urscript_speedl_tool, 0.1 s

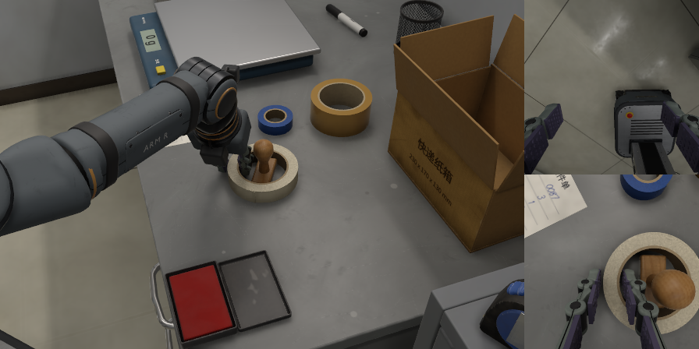R -64 614 649, 9 91 40, 98 0 -21, 25. L -632 583 1000, 0 100 0, 89 0 -46, 106. Camera 641, -2 70 71, 100 3 0

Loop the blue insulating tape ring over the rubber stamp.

speedl(in_tool([0.028, 0.000, -0.067, 0.00, 0.00, 0.00]), a=5) # right
rq_move(194) # right
speedl(in_tool([0.000, 0.000, 0.000, 0.00, 0.00, 0.00]), a=5) # left
rq_move(0) # left
